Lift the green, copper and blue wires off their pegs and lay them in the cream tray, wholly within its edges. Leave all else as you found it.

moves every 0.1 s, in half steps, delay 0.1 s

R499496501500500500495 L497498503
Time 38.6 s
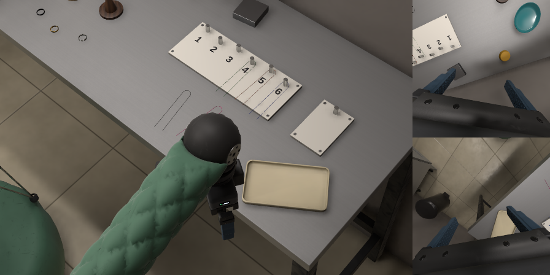C557 R484776391500600500477500597110e397739300 L480765555500600500477500597110e374726623

R498498510500498500500
R500498524500496500484
R501500547500494500500
R504502568500490500486
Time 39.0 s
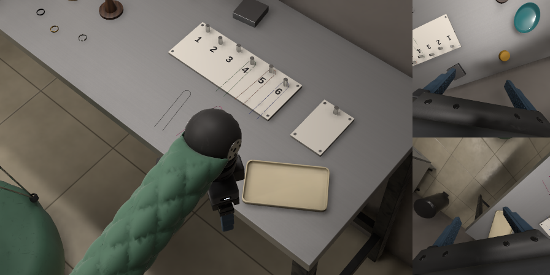C557 R484777394500600500475500597094e398739301 L480765555500600500477500597110e374726623

R506504585500486500500
R507504595499484499486e563484562
R508506603499484499500e566478572
R509506607501484499486e566484575
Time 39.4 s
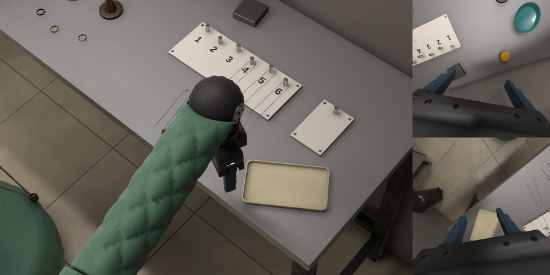C557 R486778413500600499465500594066e408736311 L480765555500600500477500597110e374726623

R509506604501484499500e563492575
R508506605500484500486e564492582 L497496500
R508504605500482500500e563492586
R508506605500482500486e560494589
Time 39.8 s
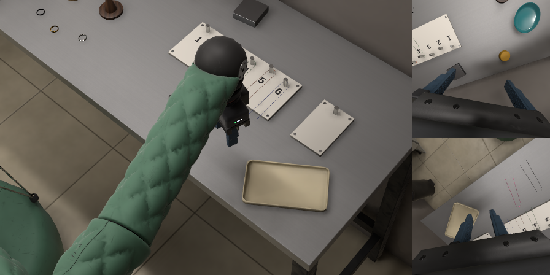C557 R488780435500600499454500589038e420732325 L480765555500600500477500597110e374726623

R508506605501484499500e557498589
R508506605501484499487e555500593
R508508603500484500500e551502594
R509512604500484500500e549506598
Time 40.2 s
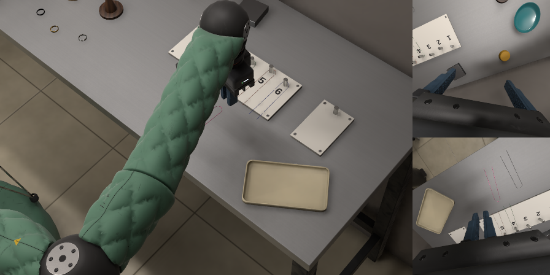C557 R491782457500600500443500582011e431730342 L480765555500600500477500597110e374725623

R509516604501484499500e546510601
R508520600501484499500e542514599
R506528591501484499500e537520590
R505534575501486499500
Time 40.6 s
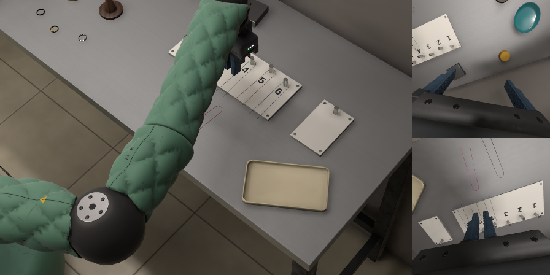C557 R493787479500600500434500575011e440730362 L480765556500600500477500597110e374726623

R504536553501488499500
R503532527
R499522508500496500500
R499510499
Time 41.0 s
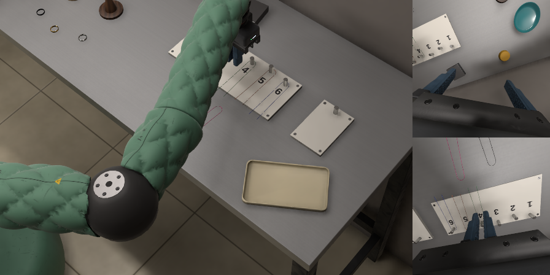C557 R494795489500600500429500570011e444734372 L480765556500600500477500597110e374725623

hold
R499500499
hold
hold
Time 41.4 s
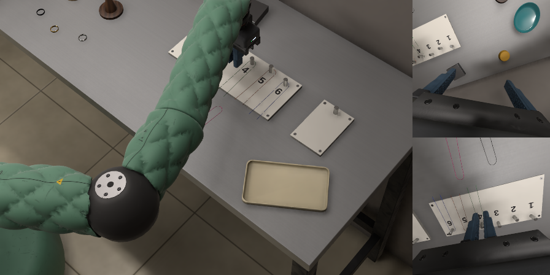C557 R494796489500600500428500570011e444735373 L480765556500600500477500597110e373725623

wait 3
R497496497
R496494496
hold
hold
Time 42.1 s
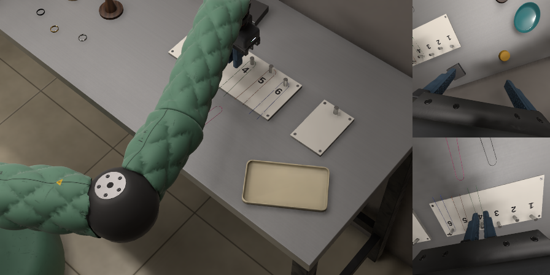C557 R494796489500600500428500570011e444735372 L480765556500600500477500597110e374725623

hold
R499510499501502499500
R499524499
R499538499
R499540501
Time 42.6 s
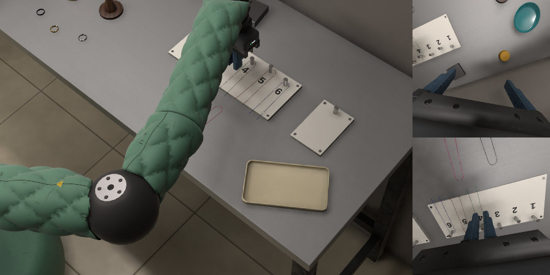C557 R494798489500600500429500570011e444736372 L480765556500600500477500597110e374725623

R499532501
R497520500500502500500
R497510497
R499504499e505506514
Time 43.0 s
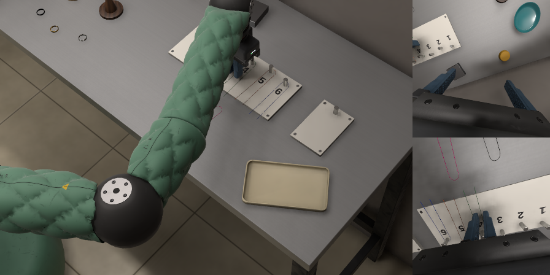C557 R494806489500600500429500571011e445740372 L480765556500600500477500597110e374725623

R499500499
hold
hold
R499498499500500500497
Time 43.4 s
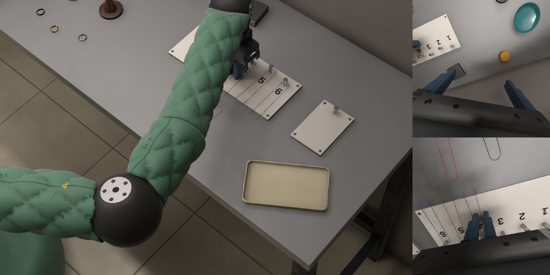C557 R494807489500600500430500571011e445740372 L480765556500600500477500597110e374725623

hold
R499498499500500500497
hold
R499496499
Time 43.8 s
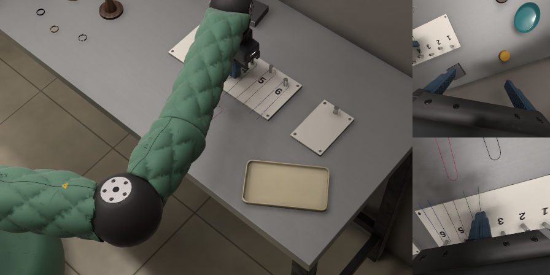C557 R494807489500600500430500571000e445740372 L480765556500600500477500597110e374725623

R499488499
R499476499
R497462500
R497452500
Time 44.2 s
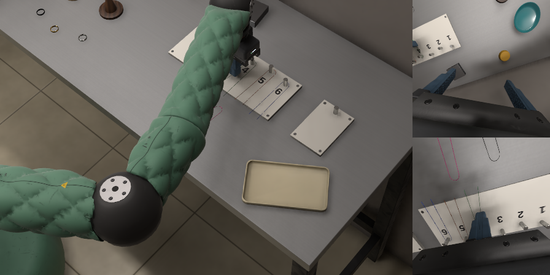C557 R494804489500600500430500571000e445739372 L480765556500600500477500597110e374725623

R499446499
R497450497
R499460499
R499470499
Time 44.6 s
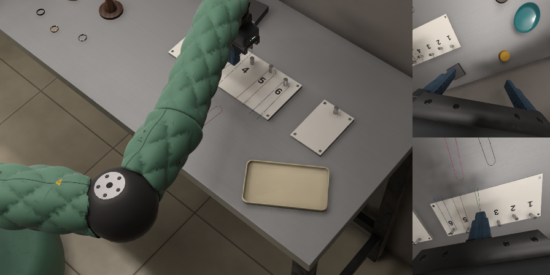C557 R494794489500600500430500571000e444735372 L480765556500600500477500597110e374725623

R499482499
hold
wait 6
R502494487500504500500
R507492472500510500500
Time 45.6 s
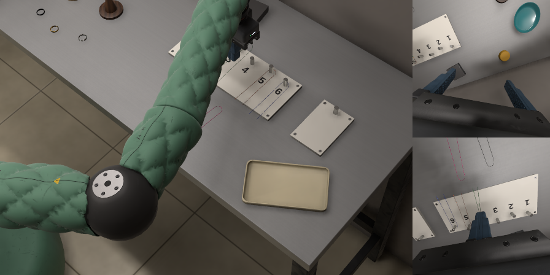C557 R494791489500600500430500571000e444733372 L480765556500600500477500597110e374725623

R515490447500518500500e492500473
R519490427501526499500
R524488412501530499500
R527492404500534500500
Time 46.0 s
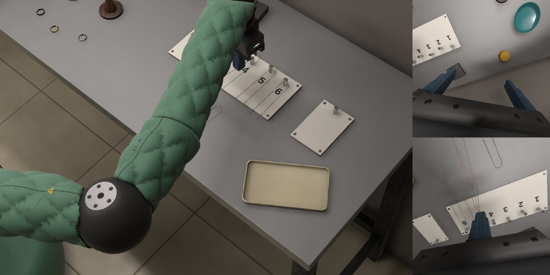C557 R497790479500600500439500579000e441732365 L480765556500600500477500597110e374725623

R527496401499536501500e482508449
R528498398499536501500e479504449
R527496404500534500500
R527496401500536500500
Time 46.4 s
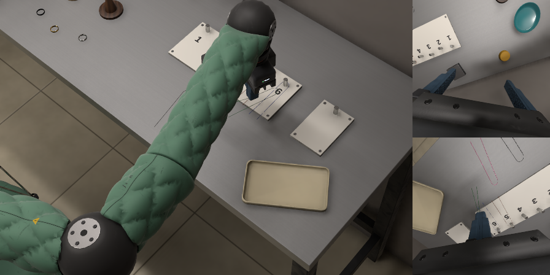C557 R503789459500600500461500592000e436732351 L480765555500600500477500597110e374725623

R529498400500536500500 L497496500
R529498400499536499500
R527498401499536499500e481510463
R526500402500536500500e481508466
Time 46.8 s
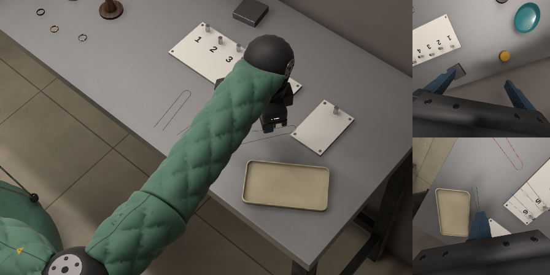C557 R510789437500600500487500599000e429735338 L480765555500600500477500597110e374725623

R526512408500534500500e485516471
R522526419500532500500e491524478
R515534447500526500500e496520490
R506540473499518499500
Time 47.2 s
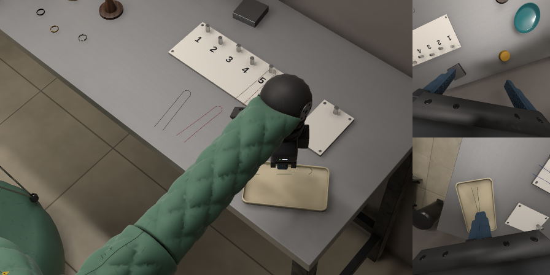C557 R515793418500600501512499599000e424737329 L480765555500600500477500597110e374725623

R502534496499508499500
R500526500 L497496503
R499518508
R500512516
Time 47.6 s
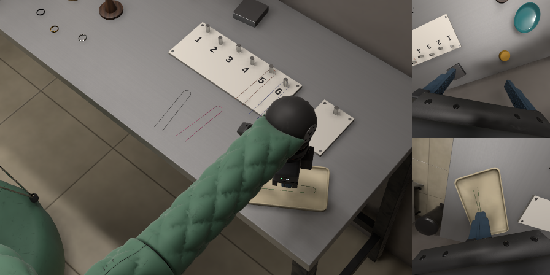C557 R517801414500600500521500598000e423740327 L480765555500600500477500597110e374726623

R503510521
R503512521
R502516517
R498514510
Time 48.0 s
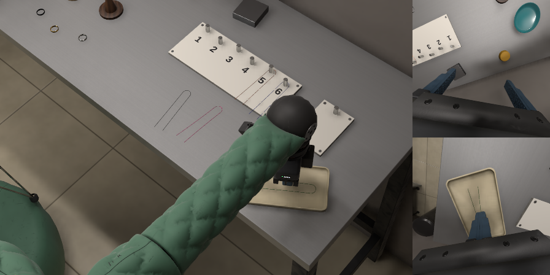C557 R518804418500600500520500598000e425741330 L480765555500600500477500597110e374726623

R498506504
L497496500
R499496501
hold
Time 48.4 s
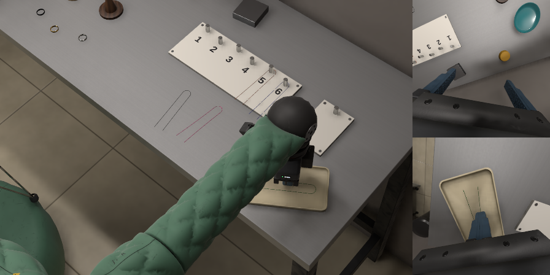C557 R518807419500600500520500598000e426742331 L480765555500600500477500597110e374726623

hold
hold
R497496503
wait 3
R499496501500500500507
hold
hold
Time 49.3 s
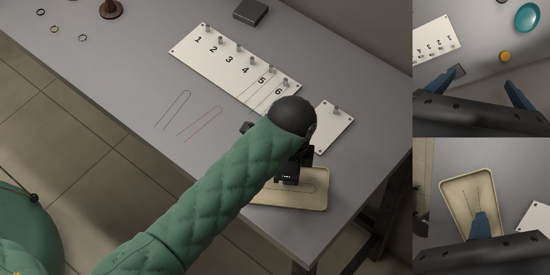C557 R518807419500600500520499598000e426742331 L480765555500600500477500597110e374726623

hold
R497486503
R497472503500498500500
R495454512500490500507
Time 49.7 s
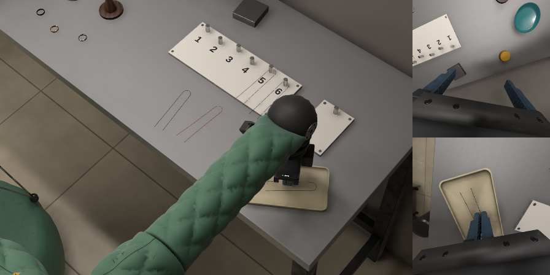C557 R518805419500600500520499598004e426742331 L480765555500600500477500597110e374726623

R491442529500478500500
R485446553500468500500e524480543
R483466574500466500500e532484554
R480484587499466499500
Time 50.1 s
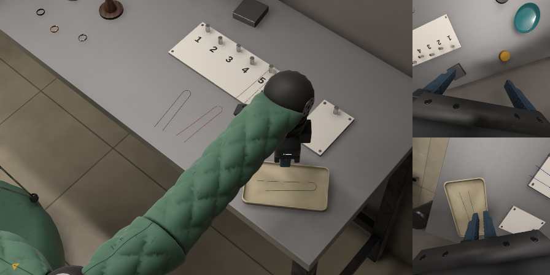C557 R516795427500600501503499600011e427738334 L480765555500600500477500597110e374726623

R480494589499464499500
R479496585500464500500
R478496586500464500500
R479496588500466500500e533502567
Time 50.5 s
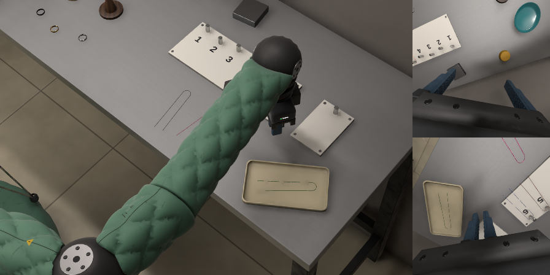C557 R512795446500600500477500597011e433736344 L480765555500600500477500597110e374725623

R479496588500466500500e534498574
R480496587500466500500
R479498588500464500500
R479502588500464500500
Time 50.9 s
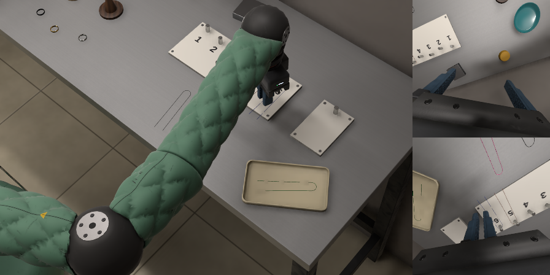C557 R509794465500600500453500588011e438735356 L480765555500600500477500597110e374726623

R481504584500466500500
R484508570500472500500
R487514546500482500500e515510548
R491516524501490499500e511512530
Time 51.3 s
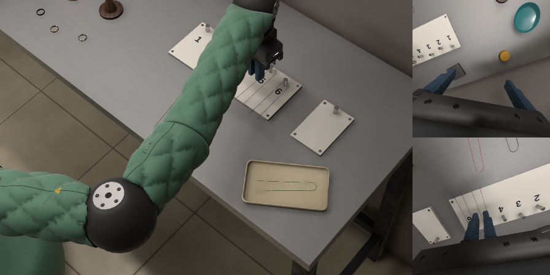C557 R505796481500600500434500575011e443736369 L480765556500600500477500597110e374725623

R497506508501496499500
hold
R499498499
hold
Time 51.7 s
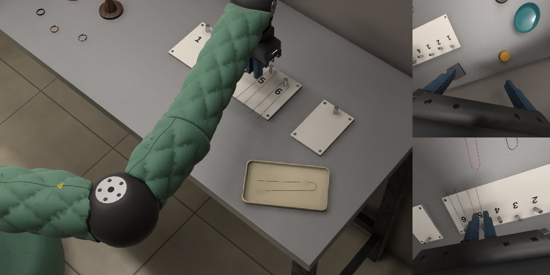C557 R505798483500600500432500573011e444736371 L480765556500600500477500597110e373725623

hold
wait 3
R499496496
hold
R497498497
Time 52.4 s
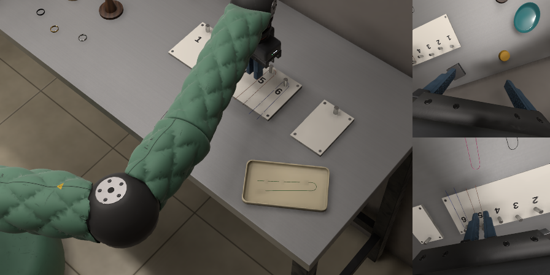C557 R505798483500600500432500573011e444737371 L480765556500600500477500597110e374725623

hold
hold
R497506500500498500500
R497516500
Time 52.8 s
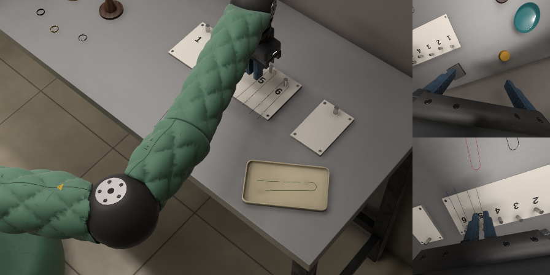C557 R505799482500600500432500573011e444737371 L480765556500600500477500597110e374725623

R497526500
R497528500
R497522500
R497512500
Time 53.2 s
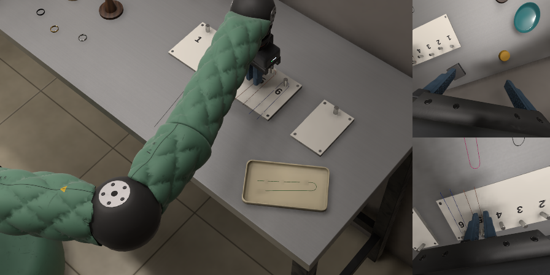C557 R505805483500600500431500573011e444739371 L480765556500600500477500597110e374725623

R499508499
R499504499
hold
R499498499500500500497
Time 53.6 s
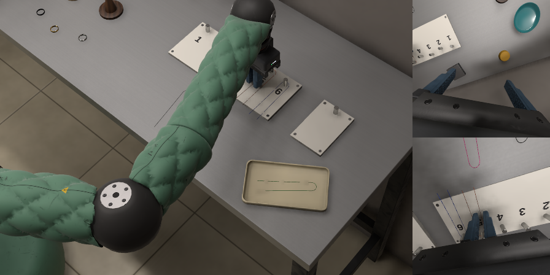C557 R505807483500600500431500573011e445741371 L480765556500600500477500597110e374725623

hold
hold
R499498499500500500497
R497498500
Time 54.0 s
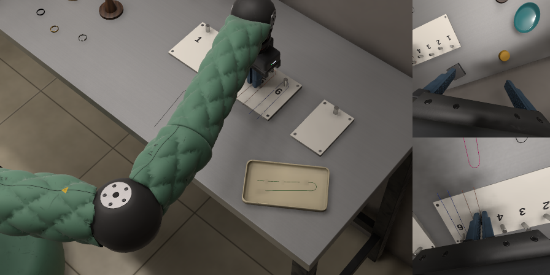C557 R505807483500600500431500573000e445741371 L480765556500600500477500597110e374725623

hold
R497496500
R499488499
R499476499
R499462499
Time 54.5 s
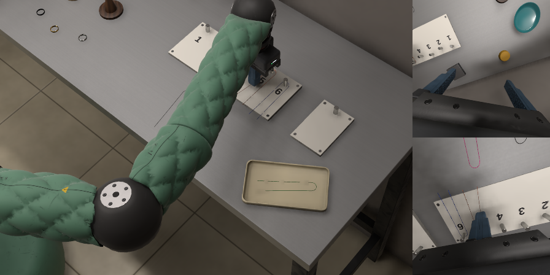C557 R505805483500600500431500573000e445740371 L480765556500600500477500597110e374726623

R497454500
R497448500
R499448499e502482517
R499458499
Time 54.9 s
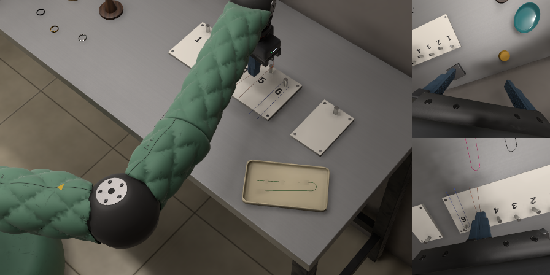C557 R504796483500600500431500573000e444737371 L480765556500600500477500597110e374725623

R499470499
R499484499
hold
hold
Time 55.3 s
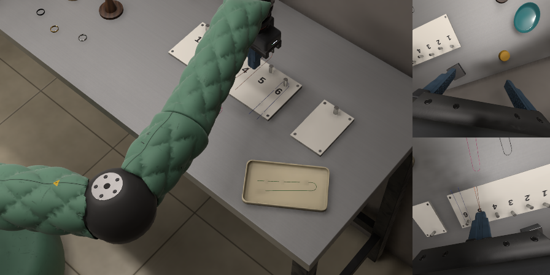C557 R505791483500600500431500573000e443733371 L480765556500600500477500597110e374725623

hold
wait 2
R500494484500504500500
R502492466500510500500
R508490440500520500500
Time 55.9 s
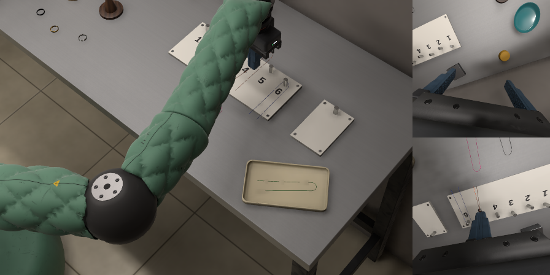C557 R505791482500600500432500573000e443733370 L480765556500600500477500597110e374725623

R511488418500528500500
R513490400500534500500e481506442
R515492393500538500500e477506438
R517494389500538500500e475508439
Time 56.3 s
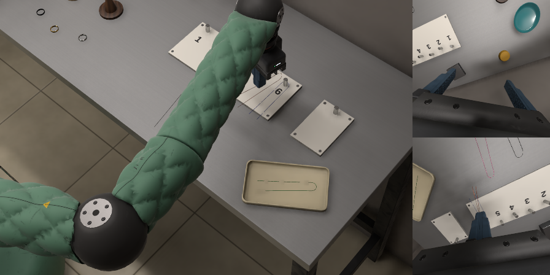C557 R507790466500600500447500585000e439733358 L480765556500600500477500597110e374725623

R515496390500538500500e474510440
R515498390500538500500e474512443
R515496390500540500500e474512446
R517496389500540500500e473514449
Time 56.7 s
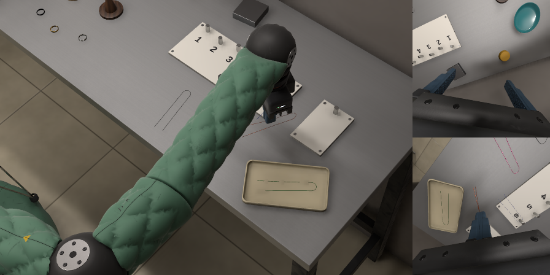C557 R511789443500600500473500596000e432734343 L480765555500600500477500597110e374726623

R515498393500538500500e476516455
R515506393499538501500e476518457
R512516402499536501500e480518465
R509532425499530499500e487520477
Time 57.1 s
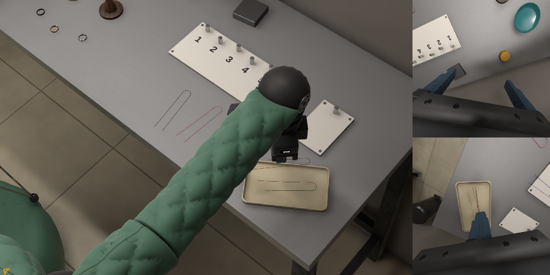C557 R514790420500600500502500600000e424736330 L480765555500600500477500597110e374725623

R505542458499524499500
R503538482500514500500
R500530494
R498522507
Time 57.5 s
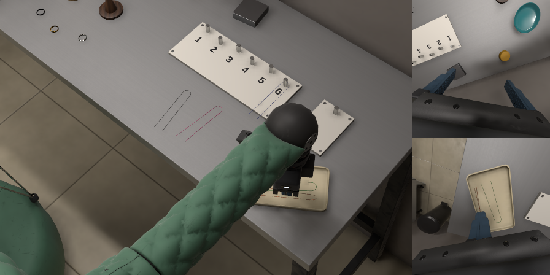C557 R516798408500600500520500598000e421739324 L480765555500600500477500597110e374726623

R499516514499500499500
R502512520
R501512523
R500516518
